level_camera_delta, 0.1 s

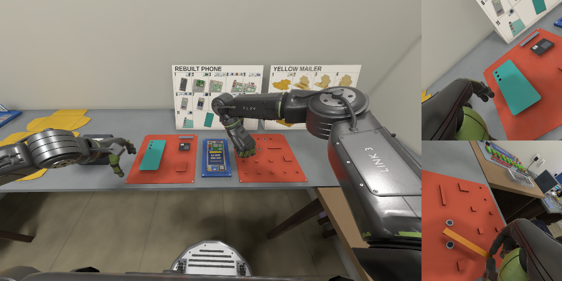R 132 459 360, 2 100 -1, 72 -2 -70, 0, tips 17 34 106, 19 55 108, 7 44 70, -10 40 63, -21 40 57. L -299 415 289, 0 100 0, 1 0 -100, 80, tips 16 1 125, 24 -94 126, 7 -94 125, -10 -40 66, -22 -39 59. Base. Camera 491, 0 73 69, 100 0 0

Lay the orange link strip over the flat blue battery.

R458500481499466500501t500502499i500498499m500500501r500500500l501500501 L500500500500500500499t500500500i500500500m500500500r500500500l500500500 B500500500
